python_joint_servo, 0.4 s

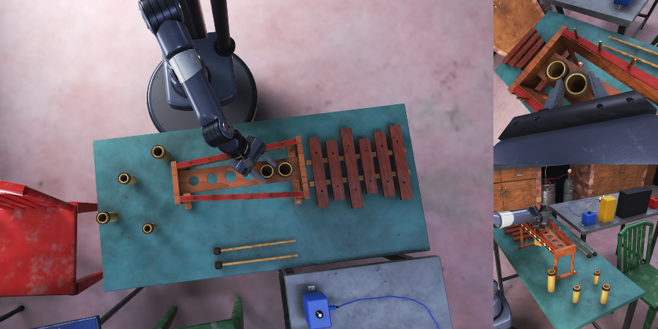R joints -18 8 93 36 41 -50, 496 237 209, 49 57 -66, 75 -66 0, 47. Torso joints 286. Base. Camera 587 160 1306, -11 2 -99, 13 99 0
arm.servo_j([-0.322, 0.132, 1.619, 0.630, 0.712, -0.872])
arm.gripper.move(0.047)
torso.move(0.286)
base.move(0.000, 0.000, 0.000)

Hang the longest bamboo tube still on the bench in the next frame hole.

arm.servo_j([-0.327, 0.135, 1.643, 0.640, 0.680, -0.888])
arm.gripper.move(0.037)
